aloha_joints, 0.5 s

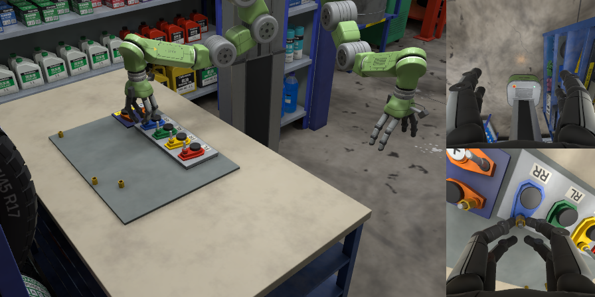R joints 95 -30 86 53 127 139 -4, 47 -573 75, 0 0 -100, 82 58 0, 13, tips 19 -14 147, 18 15 147, -18 13 147, -18 -14 147. L joints -15 39 2 73 118 150 -137, 601 57 76, 0 0 -100, 0 -100 0, 126, tips 18 74 147, 18 -74 147, -18 -74 147, -18 74 147. Torso joints 748. Base. Camera 1335 -1005 826, -72 42 -55, 51 86 -1
[-0.262, 0.684, 0.031, 1.266, 2.064, 2.617, -2.387, 1.00, 0.018, 0.074, 0.147, 0.018, -0.074, 0.147, -0.018, -0.074, 0.147, -0.018, 0.074, 0.147, 1.666, -0.525, 1.498, 0.924, 2.213, 2.432, -0.072, 0.10, 0.019, -0.014, 0.147, 0.018, 0.015, 0.147, -0.018, 0.013, 0.147, -0.018, -0.014, 0.147, 0.748, 0.000, 0.000, 0.000]

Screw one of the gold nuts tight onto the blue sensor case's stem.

[-0.262, 0.684, 0.031, 1.266, 2.064, 2.616, -2.386, 1.00, 0.018, 0.074, 0.147, 0.018, -0.074, 0.147, -0.018, -0.074, 0.147, -0.018, 0.074, 0.147, 1.679, -0.475, 1.416, 0.981, 2.167, 2.488, 0.261, 0.00, 0.019, 0.018, 0.128, 0.018, -0.028, 0.118, -0.018, -0.026, 0.122, -0.018, 0.025, 0.122, 0.748, 0.000, 0.000, 0.000]
